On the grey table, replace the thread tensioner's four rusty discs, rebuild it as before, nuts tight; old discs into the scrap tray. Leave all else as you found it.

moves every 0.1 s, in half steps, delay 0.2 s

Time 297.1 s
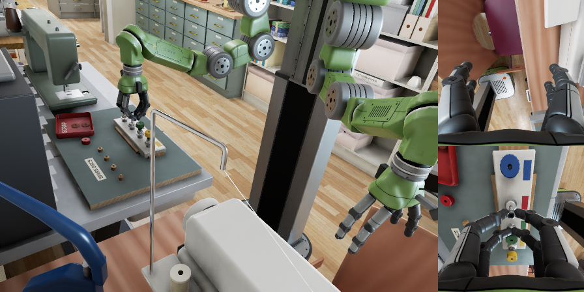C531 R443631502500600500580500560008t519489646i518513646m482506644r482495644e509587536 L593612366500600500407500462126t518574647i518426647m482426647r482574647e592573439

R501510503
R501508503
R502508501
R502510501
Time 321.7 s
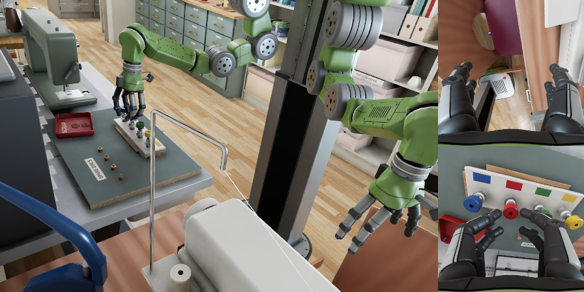C531 R438630502493599488589500454030t518477646i518523647m482522646r482478647e511586539 L593612366500600500407500462126t518574647i518426647m482426647r482574647e592574439

R516498503500384500500
R515498507500384500500e485486495
R513500511500384500500e483494493
R511498512500384500500
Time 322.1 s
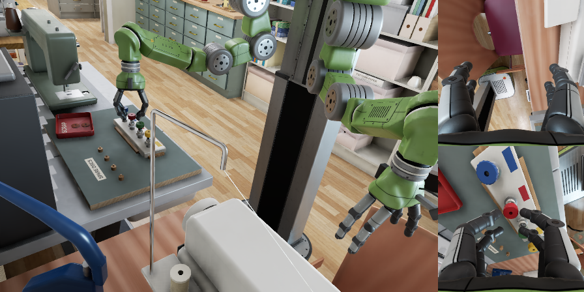C531 R441630501504599487596500529030t518477646i518523647m482522646r482478647e509584538 L593612366500600500407500462126t518574647i518426647m482426647r482574647e592574439

R510498514500384500500e490484493
R508500515500384500500e490496493
R503502516500384500500e492494491
R499502516500382500500
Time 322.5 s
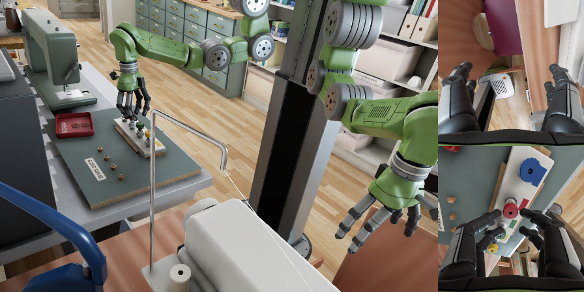C531 R444630504513599495539500592030t518477646i518523647m482522646r482478647e506581537 L593612366500600500407500462126t518574647i518426647m482426647r482574647e592574439

R497504516500394500500e499492496
R498506514500416500500e501504496
R498502508500444500500
R499500504500474500500
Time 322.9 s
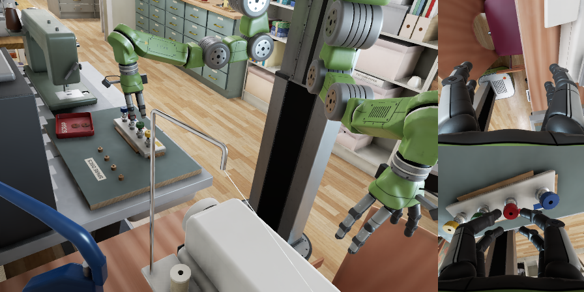C531 R444631507512599506456500590030t518477646i518523647m482522646r482478647e506579535 L593612366500600500407500462126t518574647i518426647m482426647r482574647e592574439

hold
hold
hold
hold
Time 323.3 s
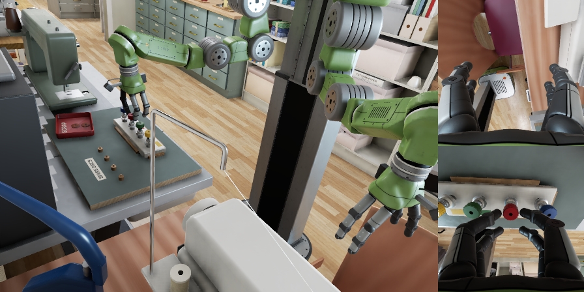C531 R443632508511599509435500576030t518477646i518523647m482522646r482478647e506579535 L593612366500600500407500462126t518574647i518426647m482426647r482574647e592574439

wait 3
R501500503500504500500t500504500i500495499m500496500r500505499
R502500501500510500500r500505499
R503500499500522500500t500504500m500496500r500504500
R503500497500536500500t500507497i500488496m500489496r500511496
R504498495499556502500t500522490i500467484m500469484r500531484
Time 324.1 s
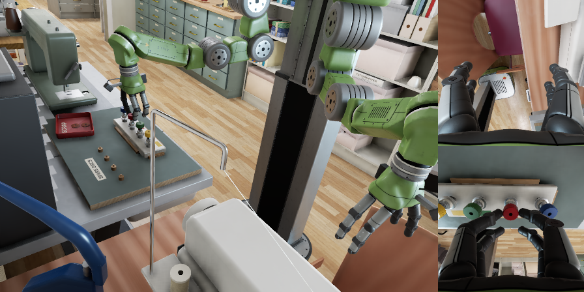C531 R443632508511599509438500578025t518480646i518520647m482520646r482481646e506579535 L593612366500600500407500462126t518574647i518426647m482426647r482574647e592574439

R504498493499576502500t500533481i500454469m500457471r500543470
R503498490498592499500t500529484i500458473m500471481r500529480
R502498488498602499500t501526487i500462478m500477487r500523487e499516504
R499498489500606500500t501523490i500467483m500482491r500518491e504508506
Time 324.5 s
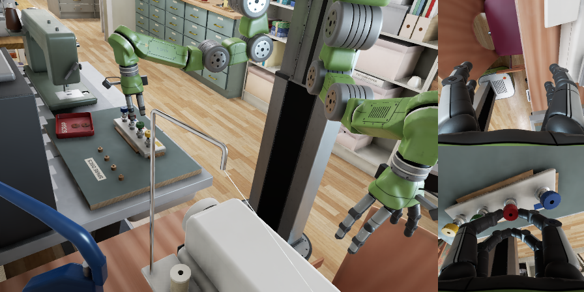C531 R444632507513599504475499597019t518482645i518517646m482505641r482495640e505582536 L593612366500600500407500462126t518574647i518426647m482426647r482574647e592574439

R495498488500608500500t500520492i500470486m500485493r500516493e506514506 Le500498500
R493498489500608500500t500518493i500473488m500487494r500513494
R490498493500608500500t500515495i500477491m500491496r500509496
R489498494500608500500t500512496i500482493m500495498r500505498
